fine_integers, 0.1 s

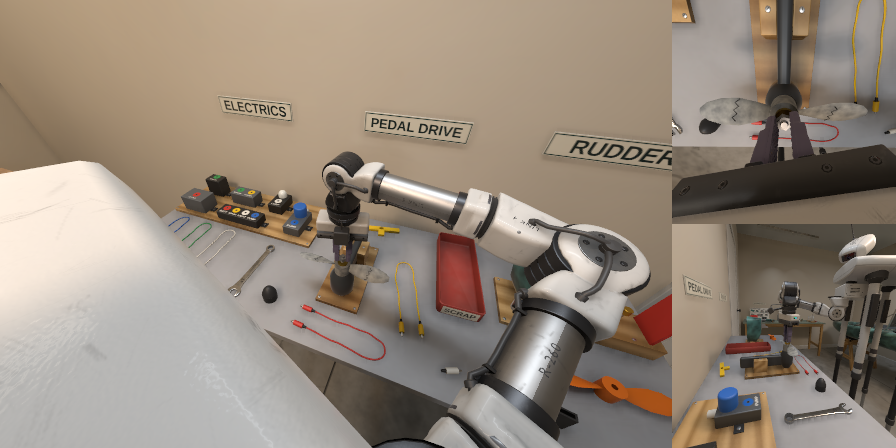R 548 319 157, 0 -1 -100, 57 -82 1, 16. Base. Camera 233 57 602, 57 51 -64, 67 -74 0
54808,31930,15663,29886,9434,-45,1608,0,0,0

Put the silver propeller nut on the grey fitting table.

54814,31917,15658,26771,16278,-11,1117,-10,-16,-1
